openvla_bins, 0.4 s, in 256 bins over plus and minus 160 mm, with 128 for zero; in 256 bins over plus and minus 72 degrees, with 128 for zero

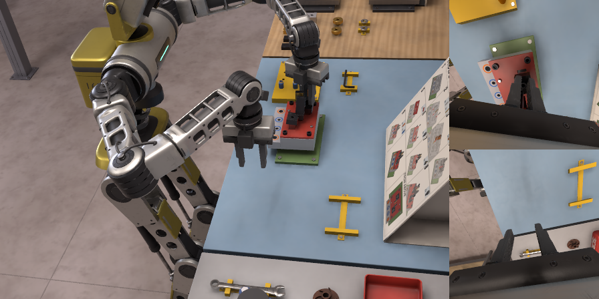R 65 27 1405, 12 75 65, 97 5 -24, 40. L 234 -142 1692, 13 75 65, 79 32 -52, 12. Base. Camera 2017, -12 -75 -65

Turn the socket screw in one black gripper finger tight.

128 128 128 128 128 128 93 129 130 126 139 191 183 0 128 128 128
